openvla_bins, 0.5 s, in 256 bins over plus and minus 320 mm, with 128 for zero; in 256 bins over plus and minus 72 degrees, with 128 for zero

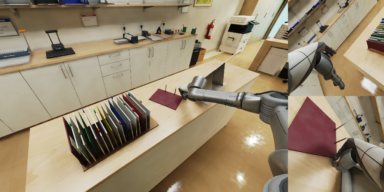R 306 14 908, 29 65 70, -49 -54 69, 0, tips 17 41 132, 19 54 135, 7 48 73, -11 45 65. L -574 66 253, 0 79 61, 25 60 -76, 104, tips 9 10 133, 25 -112 135, 6 -113 135, -11 -113 131. Base. Head -14 38. Camera 587, 0 -79 -62

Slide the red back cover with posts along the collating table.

118 117 142 128 132 129 1 128 128 128 128 128 128 128 128 128 128 128 128 128 128 128 128 128 128 255 128 128 128 128 128 128 128 128 128 128 128 128 128 128 128 128 128
